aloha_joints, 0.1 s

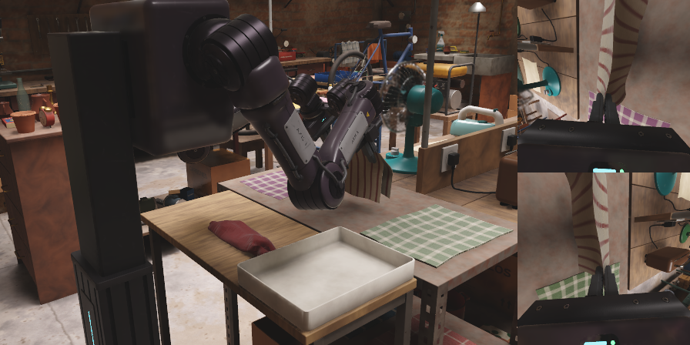R joints 27 5 -20 96 -62 -88 -8, 589 -75 162, 54 -1 -84, 84 0 54, 3. L joints 26 5 -18 97 -59 -87 -13, 590 79 162, 54 -1 -84, -84 1 -54, 3. Torso joints 820. Base. Camera -385 -901 526, 56 77 -30, 80 -59 -3
[0.446, 0.085, -0.318, 1.699, -1.025, -1.517, -0.225, 0.02, 0.468, 0.086, -0.343, 1.683, -1.087, -1.530, -0.133, 0.03, 0.820, 0.000, 0.000, 0.000]

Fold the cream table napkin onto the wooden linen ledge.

[0.447, 0.117, -0.353, 1.749, -1.008, -1.506, -0.200, 0.01, 0.463, 0.124, -0.365, 1.741, -1.075, -1.513, -0.111, 0.04, 0.820, 0.000, 0.000, 0.000]
